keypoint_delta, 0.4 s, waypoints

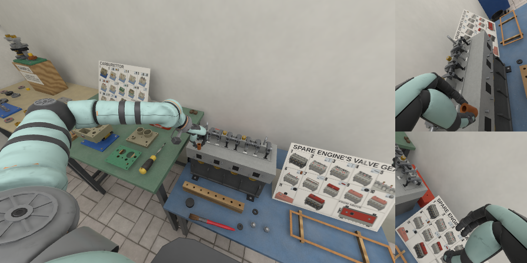R 462 304 173, 0 100 0, 18 0 98, 36, tips 12 15 104, 18 64 106, 3 63 105. L 0 461 400, 0 100 -1, -94 0 -33, 5, tips 13 -26 104, 14 -49 105, 5 -38 53. Base. Head 22 42. Camera 1472, -1 69 72, 100 2 0

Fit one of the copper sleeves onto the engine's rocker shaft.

R500500500501500505500500496t500500500i500499500m500499500 L534442609506499500493499502t501489497i501509497m500500500
